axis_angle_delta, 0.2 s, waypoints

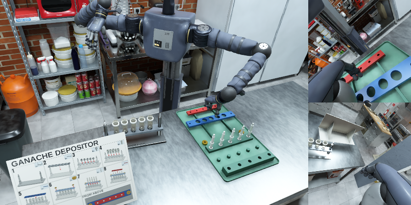R 380 -270 402, 0 0 -100, 100 0 0, 96, tips 15 -12 123, 21 106 124, 4 106 125, -13 107 122, -28 104 102. L 288 393 87, 0 0 -100, 73 69 0, 55, tips 15 -12 125, 24 -82 125, 7 -82 125, -10 -40 66, -21 -39 59. Base. Camera 1364 475 914, -74 -31 -60, -40 92 2

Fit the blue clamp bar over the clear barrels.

right position: 0.0 0.0 0.0; thumb: 0.0 0.0 0.0
left position: 0.0 0.0 -1.0; rotation: 0.37 -0.93 0.02 0.2; gripper: 5.6; thumb: 0.0 -0.1 0.0; index: 0.0 0.0 0.0; middle: 0.0 0.0 0.0; ring: 0.0 0.0 0.0; little: 0.0 0.0 -0.1
